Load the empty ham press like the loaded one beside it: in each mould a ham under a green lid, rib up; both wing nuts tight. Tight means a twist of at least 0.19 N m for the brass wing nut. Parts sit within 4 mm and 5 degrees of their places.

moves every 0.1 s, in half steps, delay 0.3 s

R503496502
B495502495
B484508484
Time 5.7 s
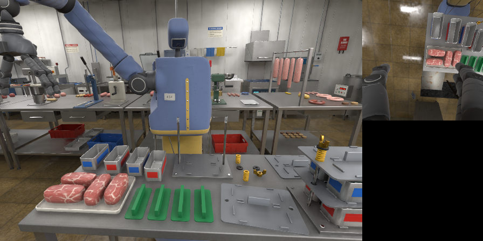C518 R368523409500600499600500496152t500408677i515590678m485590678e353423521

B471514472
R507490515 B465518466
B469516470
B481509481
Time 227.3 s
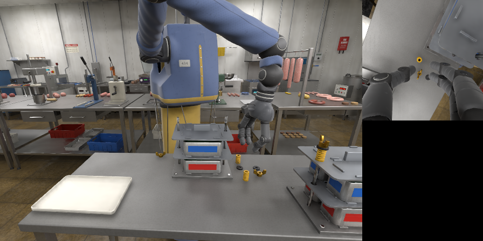C518 R570586412485599504465491593032t500472676i515526678m485527678e488447409

R500552500
R500524503498498499500
R499506504498498499500
hold
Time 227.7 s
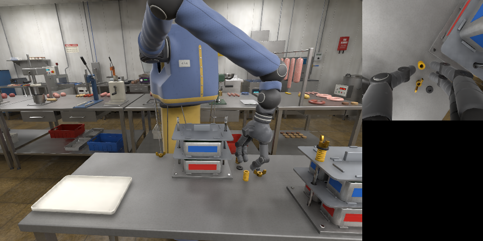C518 R569602411482598502458491590032t500472676i515526678m485527678e493456408

hold
R504524501e514516501
R506548499
R504556501
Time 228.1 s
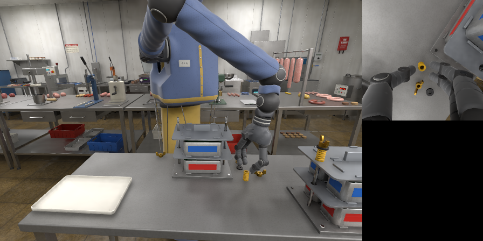C518 R569604412483599501457492590032t500472676i515526678m485527678e493458408

R502546501
R499524502
R500506503
hold
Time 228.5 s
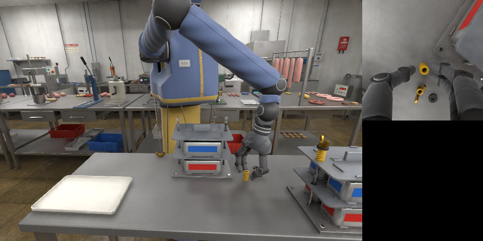C518 R570614411483598501457491590032t500472676i515527678m485527678e497465407

hold
Rt500504500i500496500m500496500
Rt500505500i500495500m500495500
Ri500495500
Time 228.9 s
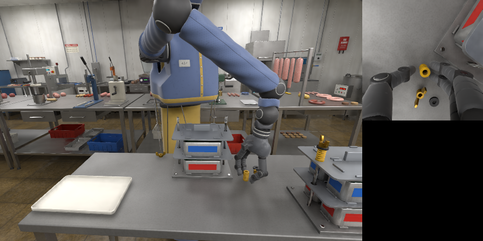C518 R570615411483599501457492590032t500472676i515527678m485527678e497466407

Rt500505500i500495500m500495500
Rt500505500i500495500m500495500
R500498503t500505500i500495500m500495500
Rt500505500i500495500m500495500
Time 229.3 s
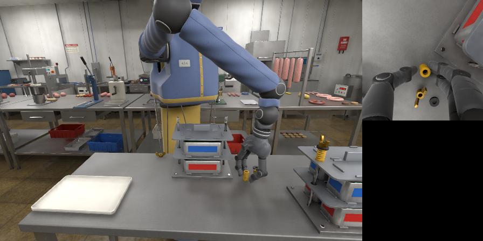C518 R570615411483599501457492590023t500476676i515522678m485523678e497466407

Rt500499500i500499500m500495500
Rt500499500m500495500
Rm500495500
Rt500502499i500498499m500500499
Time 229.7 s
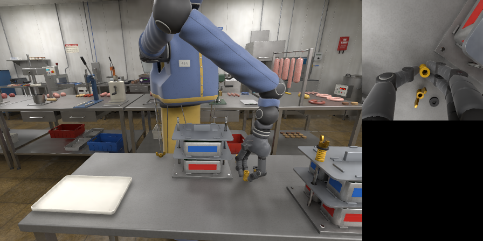C518 R570615411483599501457492590013t500481677i515517679m485516678e497466407

Rt500506498i500496499m500499499
hold
Ri500496499m500497499
hold
